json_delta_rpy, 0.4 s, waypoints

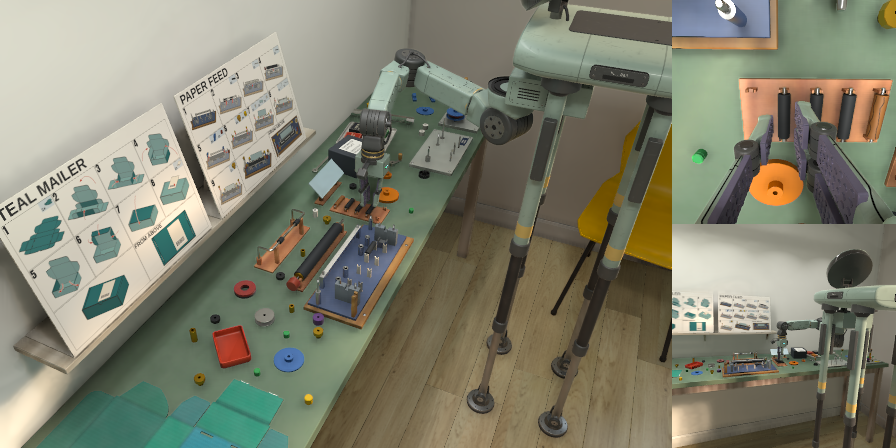R 530 244 835, 0 0 -100, 100 0 0, 20. Base. Camera 16 1574 1826, 34 -72 -61, -91 -42 0

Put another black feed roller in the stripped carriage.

{"arm": {"position": {"x": 0.9, "y": -1.7, "z": -12.0}}}
